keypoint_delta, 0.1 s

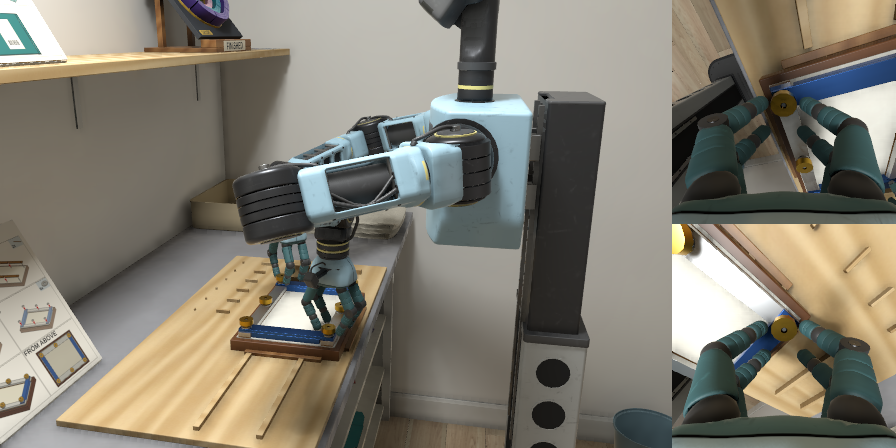R -105 513 1327, 0 100 0, -50 0 87, 32, tips 18 -24 132, 19 24 131, -19 23 131, -19 -23 131. L -5 513 1076, 0 100 0, -87 0 49, 31, tips 18 24 131, 19 -24 131, -19 -24 131, -19 23 131. Base. Camera 1403, 0 29 96, 100 0 0

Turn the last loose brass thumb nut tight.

R492500507516499528482499477i500500500m500500500r500500500 L489500502498501469502501531t500500500i500501500m500500500r500500500 B500500500
